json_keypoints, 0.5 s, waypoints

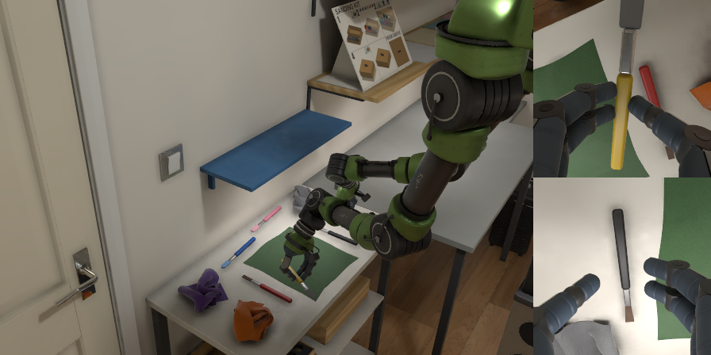R 553 -236 88, 0 0 -100, -5 100 0, 39, tips 0 -29 146, 12 27 147, -12 27 147. L 501 96 83, 0 0 -100, 38 92 0, 9, tips 0 14 145, 12 -12 147, -12 -12 146. Camera -189 1071 1093, 55 -67 -50, -76 -64 1
{"right": {"points": [553.8, -236.7, 207.8, 554.8, -266.0, 87.7, 552.0, -206.9, 87.8], "thumb": [0.0, -28.9, 145.5], "index": [11.5, 27.4, 146.5], "middle": [-11.5, 27.4, 146.5]}, "left": {"points": [500.7, 96.3, 203.3, 506.4, 109.8, 83.3, 495.3, 83.1, 83.3], "thumb": [0.0, 13.8, 144.8], "index": [11.5, -12.4, 146.5], "middle": [-11.5, -12.1, 146.5]}}

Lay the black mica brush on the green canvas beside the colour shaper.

{"right": {"points": [554.2, -236.6, 207.6, 555.4, -266.2, 87.5, 552.8, -206.5, 87.6], "thumb": [0.0, -29.8, 145.4], "index": [11.5, 27.8, 146.6], "middle": [-11.5, 27.8, 146.6]}, "left": {"points": [514.8, 79.4, 197.9, 522.7, 86.4, 77.9, 508.1, 72.7, 77.8], "thumb": [0.0, 2.0, 140.0], "index": [11.5, -3.3, 143.5], "middle": [-11.5, -2.2, 142.6]}}
